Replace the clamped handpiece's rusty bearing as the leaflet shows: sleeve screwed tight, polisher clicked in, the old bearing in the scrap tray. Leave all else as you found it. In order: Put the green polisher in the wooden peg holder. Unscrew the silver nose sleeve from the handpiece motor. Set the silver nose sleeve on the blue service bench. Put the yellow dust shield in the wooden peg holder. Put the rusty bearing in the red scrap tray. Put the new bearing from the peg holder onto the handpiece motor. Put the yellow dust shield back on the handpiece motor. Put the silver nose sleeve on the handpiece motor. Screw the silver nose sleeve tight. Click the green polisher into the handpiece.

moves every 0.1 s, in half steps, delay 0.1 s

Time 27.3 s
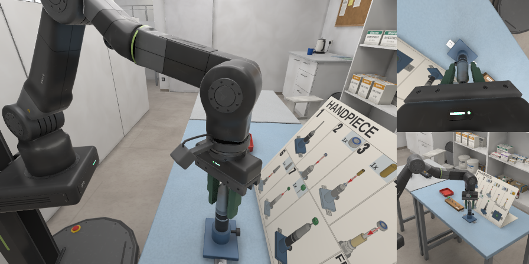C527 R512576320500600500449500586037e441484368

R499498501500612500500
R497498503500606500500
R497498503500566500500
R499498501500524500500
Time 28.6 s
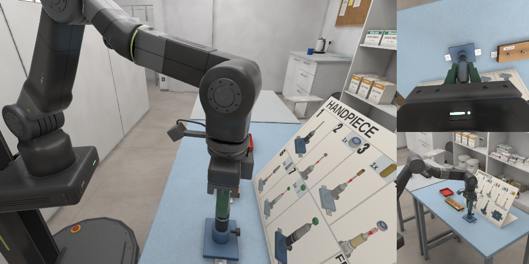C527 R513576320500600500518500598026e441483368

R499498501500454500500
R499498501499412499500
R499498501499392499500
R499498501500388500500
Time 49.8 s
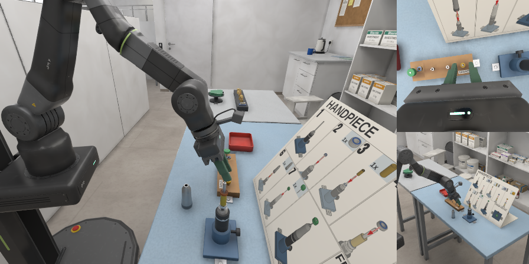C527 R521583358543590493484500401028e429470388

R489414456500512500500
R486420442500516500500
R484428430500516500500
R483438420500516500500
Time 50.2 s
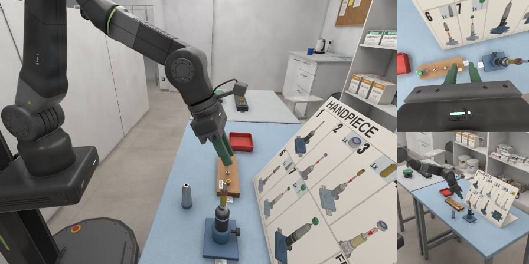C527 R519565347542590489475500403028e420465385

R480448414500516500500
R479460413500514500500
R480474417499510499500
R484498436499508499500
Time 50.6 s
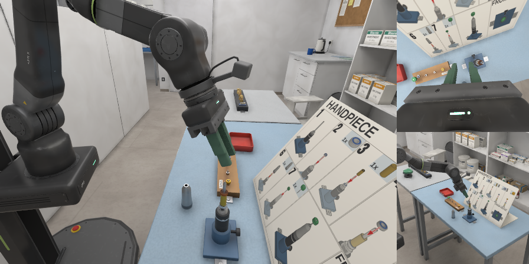C527 R515555328541590485465500406028e418465379

R489520456
R494538479499502501500
R497546494
R497540503
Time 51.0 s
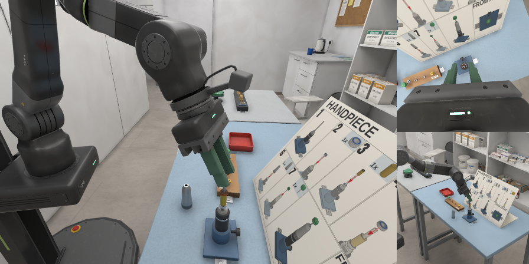C527 R514561320540590484462500407028e421468376

R497528503
R497512503
hold
hold
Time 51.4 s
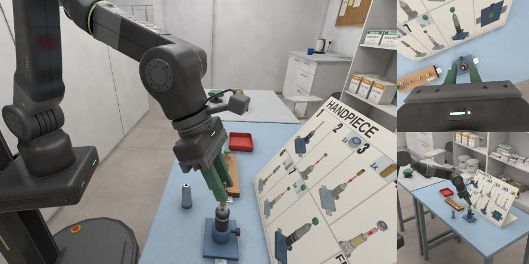C527 R514566320540590483462500407028e423469375

R497498503500500500472
hold
hold
hold
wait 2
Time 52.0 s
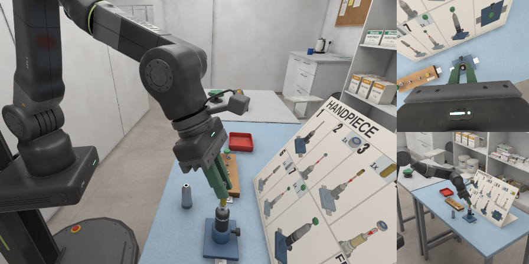C527 R514566320540590483462500407014e423469375

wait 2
R499484501
R499470501
R499458501
R500454506
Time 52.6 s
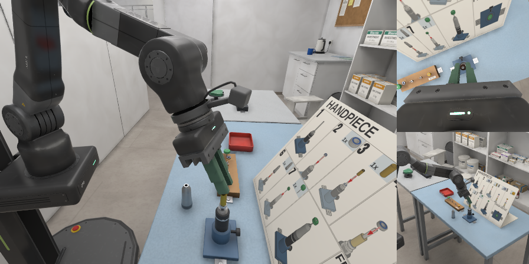C527 R514561320540590483462500407014e421467376

R504448521500498497500
R510446540499494499500
R518456568500492500500
R526474589500490500500
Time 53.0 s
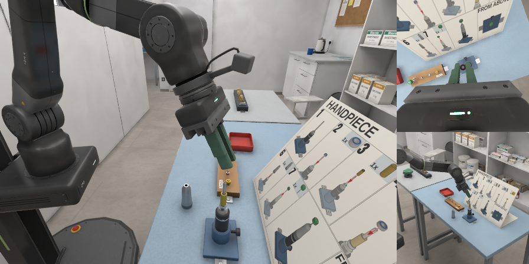C527 R516551328541590485465500406014e417465381

R528486600500488500500
R527496601500488500500
R527504601501486499500
R528508600501484499500
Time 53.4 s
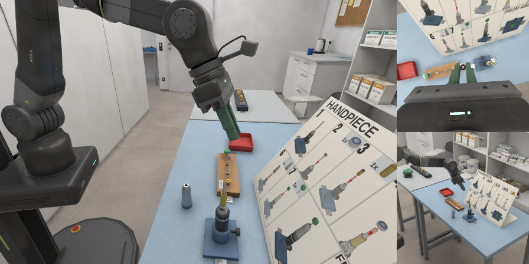C527 R522550350542590488474500403014e417464388

R528510600500480500500
R528514600500480500500
R528518600501478499500
R527520598501478499500
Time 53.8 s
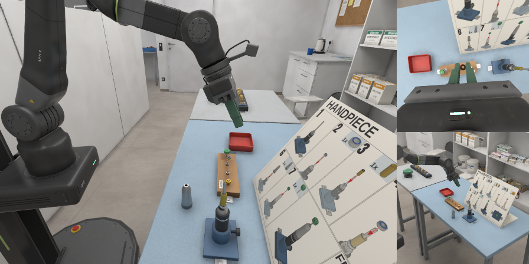C527 R529553371543590495489500401014e420465395

R527522598501478499500
R527524598500478500500
R527530596500480500500
R525534594501482499500
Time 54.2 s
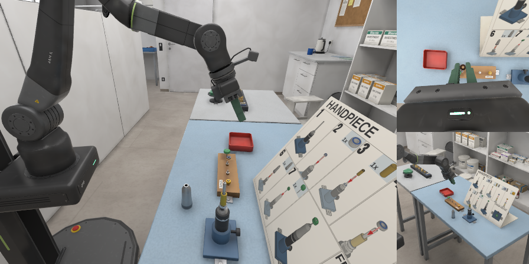C527 R535559392544590501504500400014e425468401

R523540591501482499500
R523544588501482499500
R523554583500486500500
R522560576500488500500
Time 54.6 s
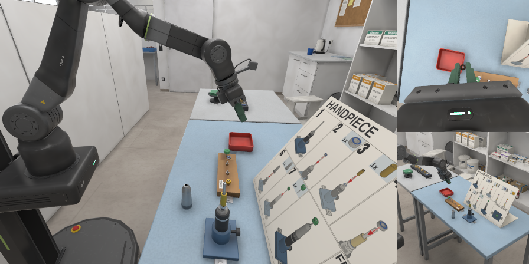C527 R540569412543590507516500401014e433473409

R516568561501490499500
R510570546500492497500
R506564527500494497500
R501550513500494500500
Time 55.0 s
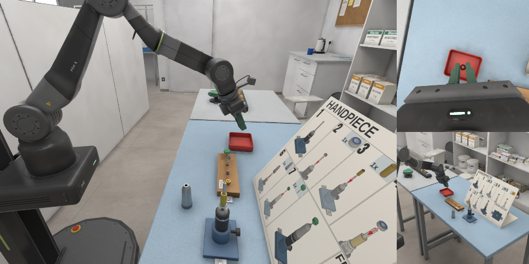C527 R543584422544590510523500403014e440480414

R498530504
R497514500
hold
R499500499
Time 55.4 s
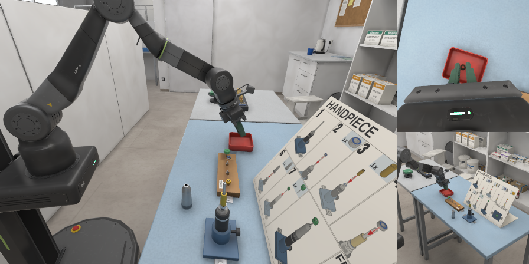C527 R543589423543590510524500403014e442482415

hold
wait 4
R499500499
hold
R499498499
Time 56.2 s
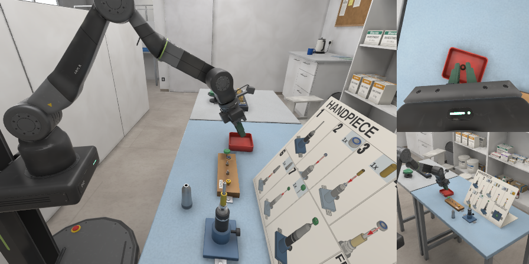C527 R543589422543590510524500403014e443482415

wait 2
R499516499
R499534499
R499538499
R497528500
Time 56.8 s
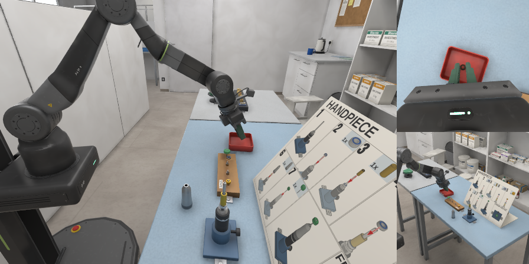C527 R543594422543590510524500403014e445484415

R497516500
R497504500501500499510
R499498499501500499507
hold
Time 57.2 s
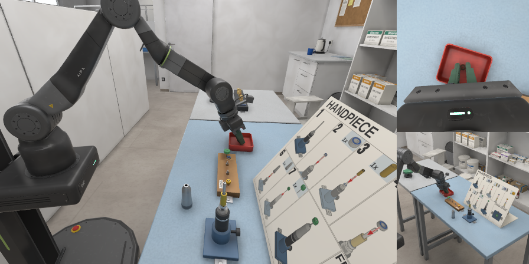C527 R543597422543590511524500403014e446485415

hold
hold
hold
hold
